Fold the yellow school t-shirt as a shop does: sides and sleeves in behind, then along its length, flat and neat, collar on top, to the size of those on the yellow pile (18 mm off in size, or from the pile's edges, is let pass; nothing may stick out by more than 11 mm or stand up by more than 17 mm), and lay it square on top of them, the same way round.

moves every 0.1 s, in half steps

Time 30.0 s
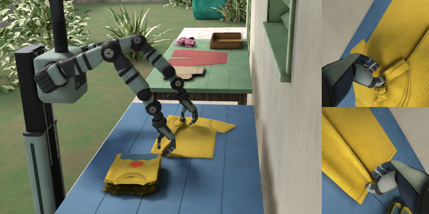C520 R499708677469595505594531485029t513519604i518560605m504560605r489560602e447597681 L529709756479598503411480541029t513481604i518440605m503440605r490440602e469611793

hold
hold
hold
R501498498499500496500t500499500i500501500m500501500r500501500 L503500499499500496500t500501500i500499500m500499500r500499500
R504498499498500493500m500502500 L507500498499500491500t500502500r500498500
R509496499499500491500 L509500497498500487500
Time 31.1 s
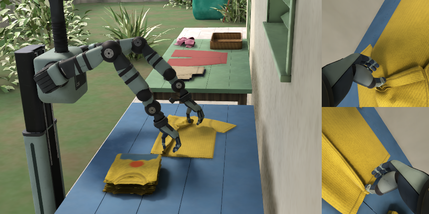C520 R506706676484599503597516485031t513518604i518561605m504562605r489562602e447597681 L539709753496600500410496543031t513483604i518439605m503439605r489438602e470614793

R527478494497500484500 L533488489499506489500
R523474493497500484500 L521484494498506493500
R512470495498500485500 L511476499499504497500
R501468498499500489500 L504466501500504500500
R496466499499500491500 L499458502
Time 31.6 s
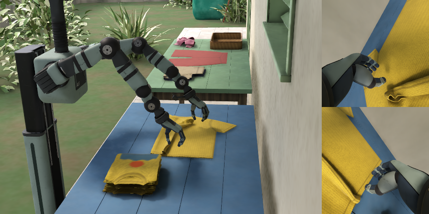C520 R511699675496600500599504484031t513517604i518561605m504562605r489562602e446593682 L544703752500600500412500547031t513483604i518439605m503439605r489438602e470614792

R496468499498500493500 L499456502500502500500
R497470501499500496500 L499456502500502500500
R498470499501500496500 L499458504e497484510
R498474499501500498500 L497464503
R496480499 L497470503
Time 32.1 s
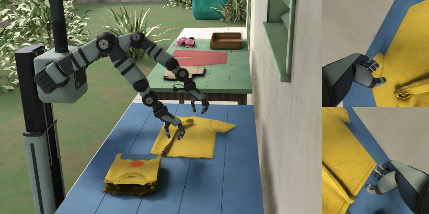C520 R511692675500600500599500484031t513517604i518561605m504562605r489562602e443588682 L544693753500600500412500548031t513483604i518439605m503439605r489438602e468608794

R496490501 L497480501
hold
hold
R500498500
hold
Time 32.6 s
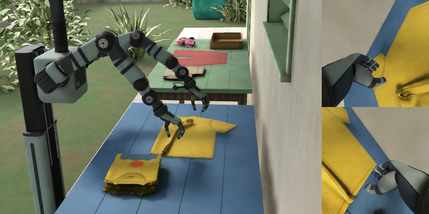C520 R511691675500600500599500484031t513517604i518561605m504562605r489562602e442587682 L544692753500600500412500548031t513483604i518439605m503439605r489438602e468606794

Lt513496500i500491500m500496501
Lt534478494i501472497m500481503r499491501
Lt543460481i503453486m500453496r498472500
Lt532447467i504455481m500441483r497455491
Lt503446461i503468480m500453479r497455484
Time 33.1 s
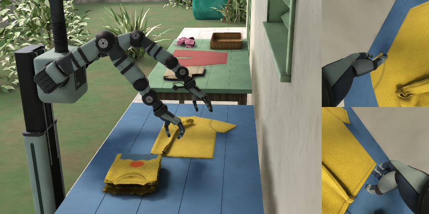C520 R511691675500600500599500484031t513517604i518561605m504562605r489562602e442587682 L544692753500600500412500548041t557450590i520396596m503397604r488412602e468606794

Lt491463472r498469483
Li501493492m500491491
Lt494494496r499493493
Ri500501500 Lt496499501r500496495
Rt513504500i500510501m500504501r500501500 Lt498499501i500499499
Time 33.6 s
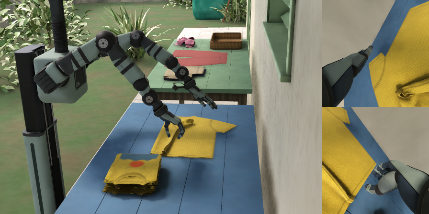C520 R511691675500600500599500484032t513517604i518562605m504562605r489562602e442587682 L544692753500600500412500548025t547413563i522380581m503371586r485380583e468606794

Rt534522494i502527497m500518503r499511502 Lr500498498
Rt543540481i503546487m500547496r498532499
Rt532553467i504545480m500559483r497546490 Lt501500499
Rt504554461i503533480m500547479r497546480 Lt500500499
Rt491536472m500524483r498530481
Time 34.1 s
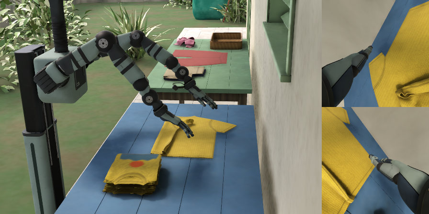C520 R511691675500600500599500484036t561568576i522613589m503620595r486606595e442587682 L544692753500600500412500548025t547413562i522380581m503371586r485378582e468606794

Rt487519486i501507492m500508492 Lt499500500
Rt493505498m500503496r499506494
R494498500t496502500 L496498501
R484498503499500497500t498500501i500501499 L486498506499504497500
R472498510499500496500 L471498512497506497500
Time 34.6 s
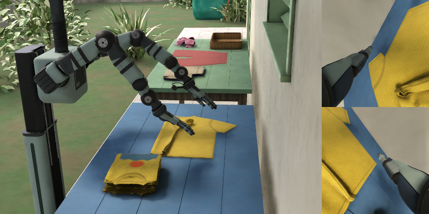C520 R509691675501600500599499484025t547587563i522620581m503628586r485622582e442586683 L543692754501600499413501550025t546413562i522380581m503371586r485378582e468605796

R457500516500500494500t500500499 L458500520497508495500
R448502517498500493500t500501499 L450502524497510495500
R444506518498500493500 L444506524495512494500
R442510519500500492500 L442510526495514494500
R439514521500500492500 L439514529495514494500
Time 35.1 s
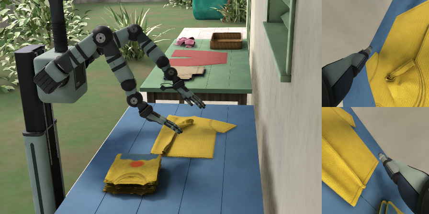C520 R496693680507600499599492485024t547588562i522620581m503628586r485622582e439582686 L529693760506600496419507558025t546413562i522380581m503371586r485378582e464600808

R437518520498500493500 L439516529495512494500
R438522518498500493500e507510504 L439522529495512494500
R442526517500500494500e512516495 L443526528495510494500
R447528515499502496500e515524500 L447530527497508495500
R450530512e517528499 L450532526499506497500
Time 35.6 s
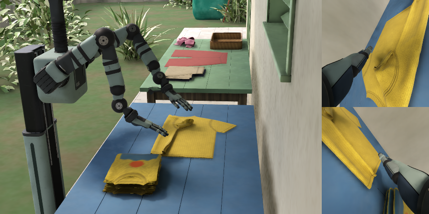C520 R481699685513599498598487484024t547588562i522620581m503628586r485622582e441585688 L515700768510599491425513565025t546413562i522380581m503371586r485378582e460601821

R457532512501500498500e521534492 L457532524499504497500
R464534508e522538496 L462532522
R468540507e523546505 L468538521500502500500
R474544504e525552495 L473544519
R480544502e523554480 L481546515
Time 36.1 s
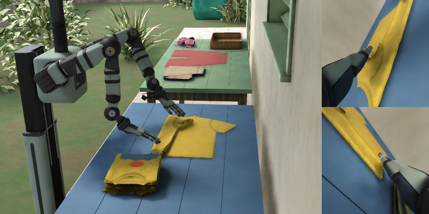C520 R473709687513599498598486485024t547588562i522620581m503628586r485622582e447595688 L506710773511599491427514566025t546413562i522380581m503371586r485378582e458607827

R487542500e520552483 L487542508
R494536498e515542492 L494534500
R501526498 L499526497
R503514499 L502514494
R504504499 L506502494
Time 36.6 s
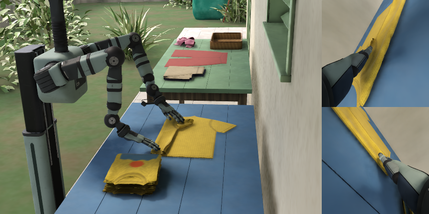C520 R473717687513599498598486485024t547588562i522620581m503628586r485622582e450604685 L506718774510599491427514566025t546413562i522380581m503371586r485378582e460614826

R507498498 L507498490
R509498497 L508498488
R511498497 L511498485
R513498498 L513496485
R513498498 L514498483
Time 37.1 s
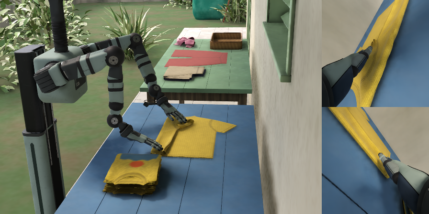C520 R476716687513599498598487485024t547588562i522620581m503628586r485622582e450603685 L509718771510599491427514566025t546413562i522380581m503371586r485378582e462614823

R512500495 L514498483
R514500496 L514498483
R514500496 L514498481
R511498497 L516498484
R511498497 L513498485
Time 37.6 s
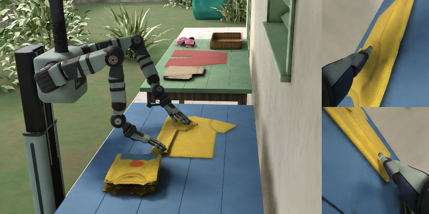C520 R480716686513599498598486485024t547588562i522620581m503628586r485622582e450603684 L514718766510599491427514566025t546413562i522380581m503371586r485378582e464615819

R509500499 L513498485
R509500499 L511500485
R507502498 L510502488
R507504498 L507502490
R503506499 L505502491
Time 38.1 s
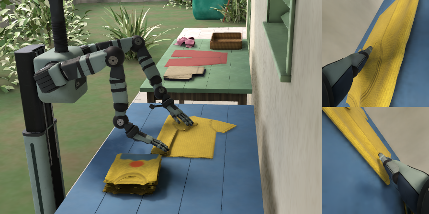C520 R483717685513599498598487485024t547588562i522620581m503628586r485622582e450603684 L517718764510599491427514566025t546413562i522380581m503371586r485378582e466617815

R503504499 L504504493
hold
hold
hold
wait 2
R498488499 L499486497
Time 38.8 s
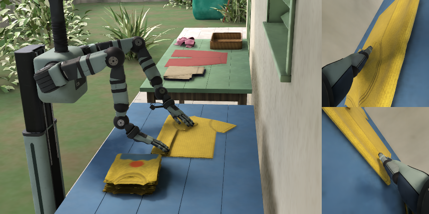C520 R483718685513599498598487485024t547588562i522620581m503628586r485622582e450604684 L517719763510599491427514566025t546413562i522380581m503371586r485378582e466618814

R501474498 L499474497
R503464497 L501466496e496484505
R505462497 L506462495
R514460496 L513458492500498500500
R521460492499500502500 L518458489501496503500
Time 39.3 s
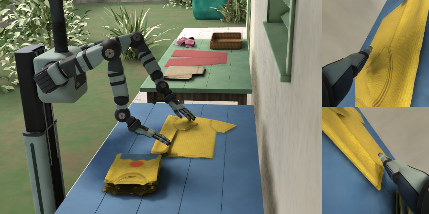C520 R486708685513599498598487485024t547588562i522620581m503628586r485622582e447596683 L520710761510599491426514566025t546413562i522380581m503371586r485378582e465612815

R529460486501500504500 L528458484503494505500
R540462481502500507500 L537458482505490506500
R547466477501500509500 L545462478506488506500
R552470474501500509500 L548468480506486508500
R552476474501498509500 L550476480506486508500
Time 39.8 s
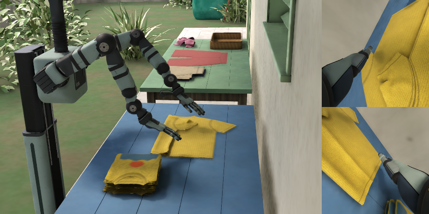C520 R498700680506600499599494484024t547588562i522620581m503628586r485622582e443589679 L531701757505600496419506558025t546413562i522380581m503371586r485378582e466606807

R550482474501500509500 L548482481506486508500
R543488478501500509500 L541486482506488506500
R535492484502500507500 L532488485505490504500
R518496491 L515494492
L503496497500498500500
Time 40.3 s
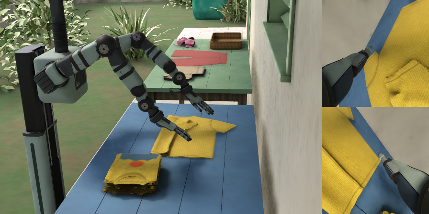C520 R506698675500600500599500484024t547588562i522620581m503628586r485622582e443590676 L540699753500600500414500552025t546413562i522380581m503371586r485378582e468608797

R497498501 L497498501
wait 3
R498500499
R498500499
hold
hold
Lt503501501i500501502
